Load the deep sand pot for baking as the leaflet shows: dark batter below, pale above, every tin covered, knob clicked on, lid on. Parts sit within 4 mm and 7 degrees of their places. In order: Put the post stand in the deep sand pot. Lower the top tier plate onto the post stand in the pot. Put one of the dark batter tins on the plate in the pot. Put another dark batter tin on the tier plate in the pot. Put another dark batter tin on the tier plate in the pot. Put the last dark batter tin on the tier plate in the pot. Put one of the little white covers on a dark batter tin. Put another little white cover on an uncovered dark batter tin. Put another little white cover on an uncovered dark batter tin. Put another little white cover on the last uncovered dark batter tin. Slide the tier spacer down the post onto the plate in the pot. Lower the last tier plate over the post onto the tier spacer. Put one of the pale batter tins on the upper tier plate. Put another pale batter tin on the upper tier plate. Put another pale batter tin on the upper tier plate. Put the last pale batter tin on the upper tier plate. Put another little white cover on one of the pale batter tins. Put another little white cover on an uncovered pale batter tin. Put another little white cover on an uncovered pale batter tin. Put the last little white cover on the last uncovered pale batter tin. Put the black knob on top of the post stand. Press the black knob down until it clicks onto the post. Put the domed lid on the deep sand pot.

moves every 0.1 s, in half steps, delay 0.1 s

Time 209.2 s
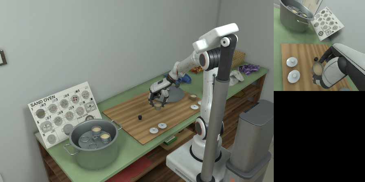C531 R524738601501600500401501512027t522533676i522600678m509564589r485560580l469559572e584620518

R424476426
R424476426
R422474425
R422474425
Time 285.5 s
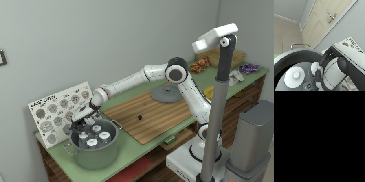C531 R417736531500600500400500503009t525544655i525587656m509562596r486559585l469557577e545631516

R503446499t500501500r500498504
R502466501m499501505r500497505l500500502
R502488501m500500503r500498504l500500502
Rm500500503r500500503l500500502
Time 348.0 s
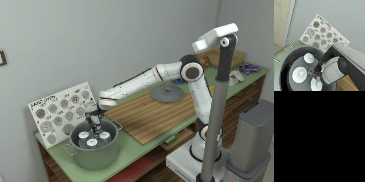C531 R433729529501600501433500574008t522546676i522587678m509564589r486560580l469559572e555625507

R503498499
hold
hold
R502500501498500499500
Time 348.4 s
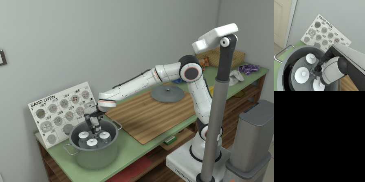C531 R433730528500600500433500574008t522546676i522587678m509564589r486560580l469559572e556625507

R499508506492500494500
R496518512484500487500
R498526512486500488500
R501522507492500494500
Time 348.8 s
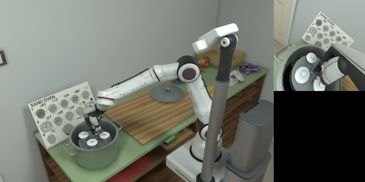C531 R433734530507599492433511574008t522546676i522587678m509564589r486560580l469559572e551627508

R502512501
R502502501
R503498499500500500500
hold
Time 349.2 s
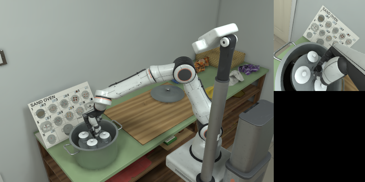C531 R433735530508599490433513574008t522546676i522587678m509564589r486560580l469559572e550628509

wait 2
R504498502
R505500503
hold
R503502499
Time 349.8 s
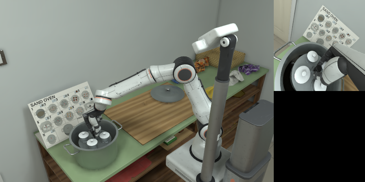C531 R433736530508599490433513574008t522546676i522587678m509564589r486560580l469559572e550628509

hold
R503502499
R502502501
R502504501
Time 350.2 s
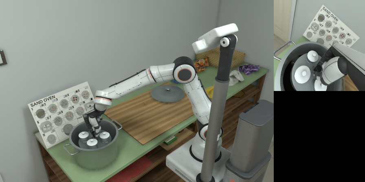C531 R433736530508599491433513574008t522546676i522587678m509564589r486560580l469559572e550628509

hold
hold
R504498500
hold
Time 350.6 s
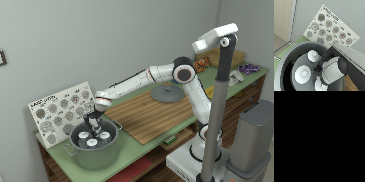C531 R433737530508599490433513574008t522546676i522587678m509564589r486560580l469559572e549628509

hold
R502500501
R503504499
R503504499
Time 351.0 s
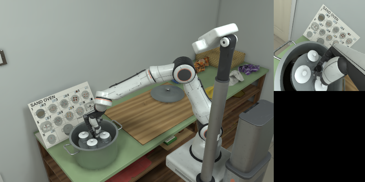C531 R433737530508599490433513574008t522546676i522587678m509564589r486560580l469559572e549628509

R503504499
R502502501
R502502501
hold
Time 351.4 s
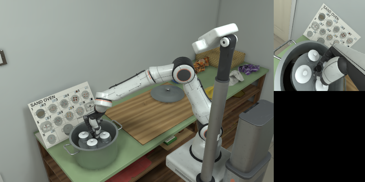C531 R433738530508599490433513574008t522546676i522587678m509564589r486560580l469559572e549628509

hold
Rt500508498i501492498
Rt500503499i500497499
Rt500499500i500501500
Rt500499500i500501500
